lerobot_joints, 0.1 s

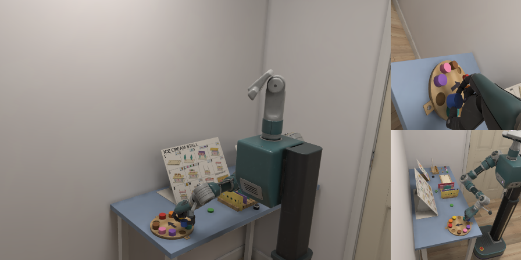R joints 48 8 -93 110 7 -98 63, 382 128 52, 13 -27 -95, 89 45 0, 16, tips 17 25 107, 18 67 108, 7 45 63, -10 43 56, -22 42 51. Torso joints 751. Base. Camera -730 1030 910, 73 -62 -28, -64 -77 4
{"j1.pos": 47.8, "j2.pos": 8.4, "j3.pos": -92.6, "j4.pos": 110.3, "j5.pos": 6.9, "j6.pos": -98.5, "j7.pos": 62.6, "grip.pos": 17, "thumb_x.pos": 17.3, "thumb_y.pos": 24.9, "thumb_z.pos": 106.8, "index_x.pos": 17.8, "index_y.pos": 66.6, "index_z.pos": 108.0, "middle_x.pos": 6.6, "middle_y.pos": 44.8, "middle_z.pos": 62.7, "ring_x.pos": -10.1, "ring_y.pos": 43.1, "ring_z.pos": 55.5, "little_x.pos": -22.0, "little_y.pos": 41.7, "little_z.pos": 50.5, "t1.pos": 750.7, "forward.pos": 0.0, "left.pos": 0.0, "turn_left.pos": 0.0}

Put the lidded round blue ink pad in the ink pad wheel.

{"j1.pos": 47.5, "j2.pos": 7.8, "j3.pos": -92.7, "j4.pos": 109.5, "j5.pos": 6.7, "j6.pos": -98.2, "j7.pos": 62.6, "grip.pos": 1, "thumb_x.pos": 17.5, "thumb_y.pos": 30.9, "thumb_z.pos": 104.4, "index_x.pos": 19.2, "index_y.pos": 57.7, "index_z.pos": 104.3, "middle_x.pos": 6.6, "middle_y.pos": 44.8, "middle_z.pos": 62.7, "ring_x.pos": -10.3, "ring_y.pos": 43.4, "ring_z.pos": 55.3, "little_x.pos": -21.6, "little_y.pos": 41.7, "little_z.pos": 50.5, "t1.pos": 750.9, "forward.pos": 0.2, "left.pos": 0.0, "turn_left.pos": 0.0}
